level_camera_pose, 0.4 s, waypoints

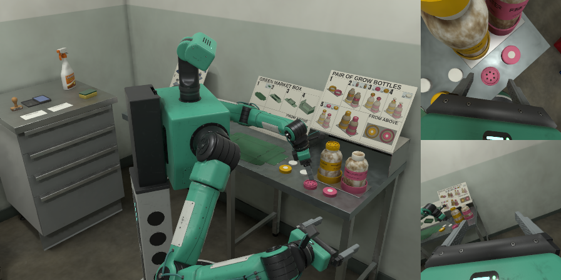R 314 703 848, 80 7 60, 59 12 -80, 110. L 405 894 1493, 35 94 -3, -10 0 -99, 79. Base. Camera 968, -1 44 90, 100 2 0
R578676462580507560559512420110 L601724623535594497490500401079 B500500500

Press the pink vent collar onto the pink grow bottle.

L600729622535594496487500401079
